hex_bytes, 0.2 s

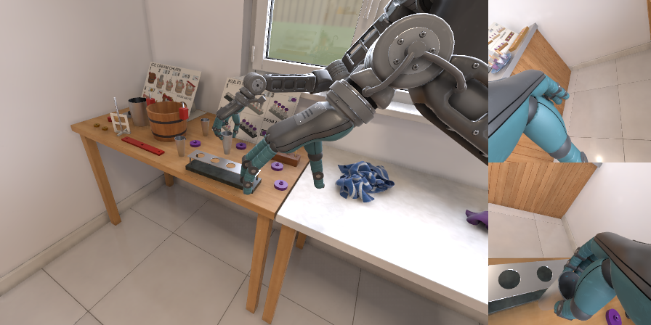R -44 406 829, -2 100 0, -93 -2 -36, 37, tips 15 19 125, 23 71 126, 7 72 126, -10 41 59. L 79 225 304, 0 100 0, 100 0 -1, 96, tips 15 12 123, 21 -106 124, 4 -106 125, -13 -107 122. Base. Camera 562, 3 54 84, 100 -6 0

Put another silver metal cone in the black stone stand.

A1883D7BD7FD7FA74CC4E7FD7EF7FE80180D80A8008008008007FF80E800800800800800800000800800800800800800800800800800800800800800800
